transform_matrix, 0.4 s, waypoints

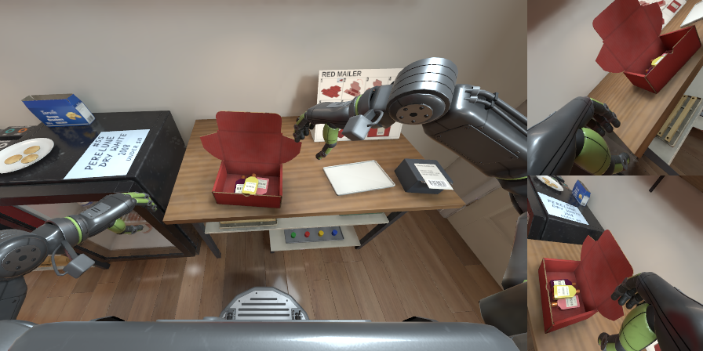R 435 -113 1089, 14 11 -98, 75 63 18, 53, tips 15 13 124, 21 81 126, 4 81 125, -13 81 122, -27 83 110. L 323 327 926, 27 -10 -96, -89 36 -29, 40, tips 14 -20 124, 21 -75 125, 4 -75 125, -13 -75 122, -28 -77 109. Base. Head 0 50. Camera 99 -1 1376, 64 0 -77, 0 -100 0
right matrix: -0.644 0.752 0.139 0.435 0.765 0.634 0.111 -0.113 -0.005 0.178 -0.984 1.089; gripper: 0.053; thumb: 0.015 0.013 0.124; index: 0.021 0.081 0.126; middle: 0.004 0.081 0.125; ring: -0.013 0.081 0.122; little: -0.027 0.083 0.110
left matrix: -0.375 -0.888 0.267 0.323 -0.927 0.361 -0.101 0.327 -0.006 -0.285 -0.958 0.926; gripper: 0.040; thumb: 0.014 -0.020 0.124; index: 0.021 -0.075 0.125; middle: 0.004 -0.075 0.125; ring: -0.013 -0.075 0.122; little: -0.028 -0.077 0.109
base: 0.000 0.000 0.000
head: 0.001 0.873

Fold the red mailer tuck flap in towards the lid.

right matrix: -0.643 0.754 0.139 0.434 0.766 0.633 0.111 -0.112 -0.004 0.178 -0.984 1.090; index: 0.021 0.081 0.125; middle: 0.004 0.080 0.125; ring: -0.012 0.082 0.122
left matrix: -0.376 -0.887 0.267 0.322 -0.927 0.362 -0.101 0.328 -0.007 -0.286 -0.958 0.926; thumb: 0.014 -0.020 0.125; ring: -0.013 -0.075 0.121; little: -0.027 -0.076 0.109
base: -0.036 0.080 -0.070
